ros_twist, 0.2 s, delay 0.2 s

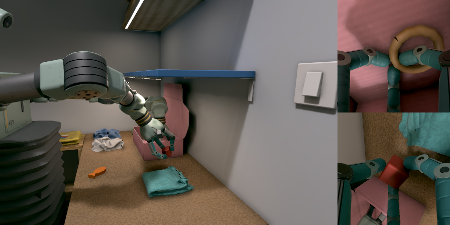R 641 -62 92, 56 8 -83, -79 34 -51, 31, tips 0 -21 145, 22 12 146, -21 11 146. L 662 163 2, 4 0 -100, 95 31 4, 14, tips 0 17 132, 12 -7 131, -12 -7 132. Base. Camera 463 -840 385, 23 96 -17, 97 -23 1

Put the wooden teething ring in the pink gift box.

right_twist: {linear: {x: 0.000, y: 0.000, z: 0.000}, angular: {x: 0.00, y: 0.00, z: 0.00}}
right_gripper: {position: 0.015}
right_thumb: {thumb_x: 0.000, thumb_y: 0.000, thumb_z: 0.000}
right_index: {index_x: 0.000, index_y: 0.000, index_z: 0.000}
right_middle: {middle_x: 0.000, middle_y: 0.000, middle_z: 0.000}
left_twist: {linear: {x: 0.000, y: 0.000, z: 0.000}, angular: {x: 0.00, y: 0.00, z: 0.00}}
left_gripper: {position: 0.021}
left_thumb: {thumb_x: 0.000, thumb_y: 0.012, thumb_z: 0.001}
left_index: {index_x: 0.010, index_y: -0.005, index_z: 0.000}
left_middle: {middle_x: -0.010, middle_y: -0.005, middle_z: 0.000}
cmd_vel: {linear: {x: 0.000, y: 0.000}, angular: {z: 0.00}}
